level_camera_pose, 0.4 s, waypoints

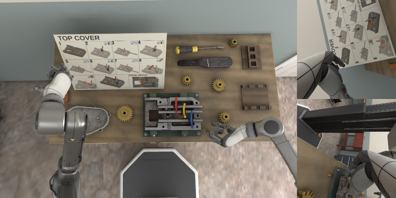R 262 991 51, -63 62 47, -58 2 -81, 11, tips 15 31 135, 16 70 136, 7 47 80, -11 43 71. L -364 803 229, -70 55 45, -60 -11 -79, 73, tips 9 10 133, 17 -112 134, 7 -47 80, -10 -43 71. Base. Camera 1051, -1 98 18, 100 1 0
R566748263437562547442502419011t500500500i500500500m500500500r500500500 L409701307430555545440489421073t500500500i500500500m500500500r500500500 B500500500

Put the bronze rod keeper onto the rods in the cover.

Rt500501500 L406718307449583522465504406074i501500501
